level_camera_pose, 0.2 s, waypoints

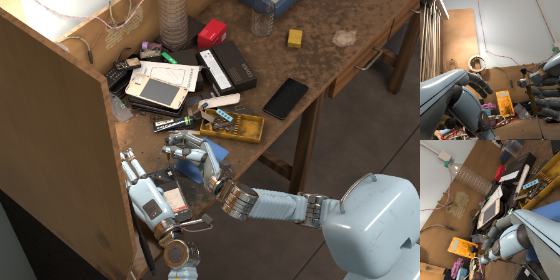R -98 1286 975, -99 -8 8, 5 29 95, 4, tips 17 76 127, 24 94 124, 7 100 128, -11 108 123, -28 111 106. L -161 1323 919, -10 59 80, 60 68 -43, 108, tips 15 -30 126, 25 -155 128, 6 -155 127, -9 -63 72, -21 -61 62. Camera 2145, 0 79 61, 100 0 0
R475822494401492508505529595004t500500500i500500500m500500500r500500500l500500500 L460831480490559580560568457108t500500500i500500500m500500500r500500500l500500500

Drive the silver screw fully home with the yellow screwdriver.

R475821494400493496494530595000t502507498i499492497m501500500l500499500 L460831480489559580560568458108t499502500l501500500
